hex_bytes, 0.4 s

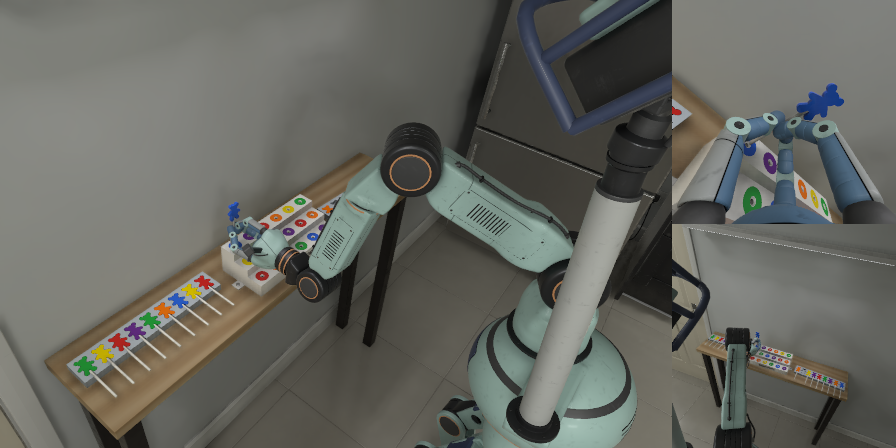R -170 768 889, -80 -1 60, 55 -42 72, 0, tips 0 -7 146, -7 -1 133, -8 7 146. Base. Camera 908, 5 64 77, 100 -9 0

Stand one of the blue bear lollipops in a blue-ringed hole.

78F7CE805800800800FFF800800800800800800800800800800800800
